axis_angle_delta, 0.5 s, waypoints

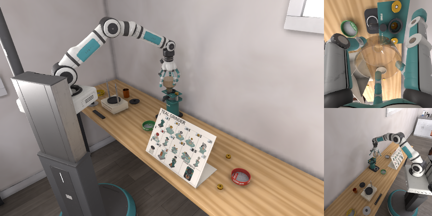R 590 -400 336, 0 0 -100, 0 -100 0, 88, tips 0 -51 146, 97 -32 142, 31 42 146, -30 42 147, -89 -29 145. Base. Camera -775 -946 983, 79 35 -51, 39 -92 -4

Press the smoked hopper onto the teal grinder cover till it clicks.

position: 4.1 0.5 -0.1; rotation: -0.52 -0.85 -0.03 0.1; gripper: 7.3; thumb: 0.0 2.4 -0.6; index: 0.2 -0.1 -0.2; middle: -1.3 -1.9 -0.5; ring: 1.2 -1.8 -0.4; little: 0.0 0.0 0.0
